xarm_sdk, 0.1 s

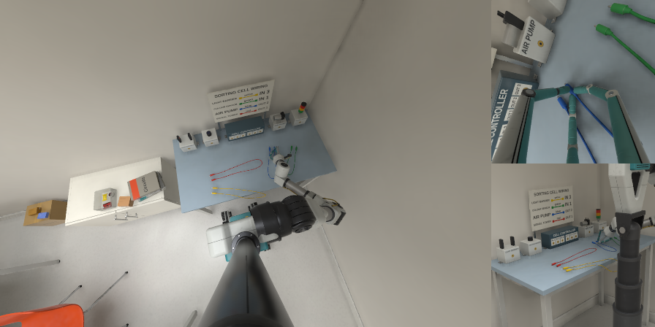R 506 -393 11, 74 -20 -64, -62 17 -77, 8, tips 0 -14 199, 8 3 199, -8 3 198. Base. Camera 26 -23 1180, 35 -9 -93, -27 -96 0
arm.set_servo_cartesian([506.0, -393.0, 11.5, -129.8, 0.2, -104.9])
arm.set_gripper_position(41)
arm.move_thumb(0.0, -14.2, 199.4)
arm.move_index(8.3, 3.0, 198.5)
arm.move_middle(-8.2, 3.2, 198.3)
base.move(0.0, 0.0, 0.0)

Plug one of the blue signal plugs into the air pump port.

arm.set_servo_cartesian([507.1, -393.1, 9.0, -130.0, 0.1, -104.8])
arm.set_gripper_position(29)
arm.move_thumb(0.0, -13.7, 199.5)
arm.move_index(-6.4, -1.9, 192.1)
arm.move_middle(5.5, -2.1, 192.4)
base.move(0.1, 0.1, 0.0)
